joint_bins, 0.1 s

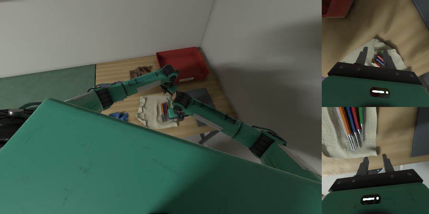R joints 41 16 -79 101 43 -93 49, 421 19 73, 0 0 -100, 49 -87 0, 40. L joints 39 22 -58 82 44 -90 18, 583 124 52, -1 0 -100, -47 -88 1, 44. Torso joints 788. Base. Head 18 62. Camera 117 20 779, 44 14 -88, 31 -95 0

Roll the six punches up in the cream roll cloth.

127 128 128 127 127 129 127 93 127 126 131 127 126 127 141 103 128 128 128 128 128 128
